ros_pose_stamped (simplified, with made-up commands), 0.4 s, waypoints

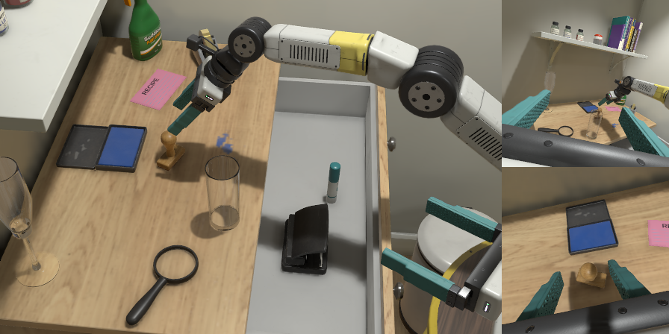R 911 -59 321, 57 23 -79, 37 -93 0, 72. L 340 264 584, 97 -24 -7, -24 -97 -5, 110. Camera 290 882 1312, 30 -63 -72, -91 -42 -1
right_pose: {position: {x: 0.9105, y: -0.0588, z: 0.3206}, orientation: {x: -0.929, y: -0.175, z: -0.320, w: 0.062}}
right_gripper: {position: 0.0720}
left_pose: {position: {x: 0.3399, y: 0.2643, z: 0.5837}, orientation: {x: 0.724, y: -0.106, z: 0.678, w: 0.066}}
left_gripper: {position: 0.1100}

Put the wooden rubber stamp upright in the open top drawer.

right_pose: {position: {x: 0.9168, y: -0.0575, z: 0.3136}, orientation: {x: -0.928, y: -0.174, z: -0.325, w: 0.062}}
left_pose: {position: {x: 0.3396, y: 0.2643, z: 0.5838}, orientation: {x: 0.724, y: -0.106, z: 0.679, w: 0.066}}
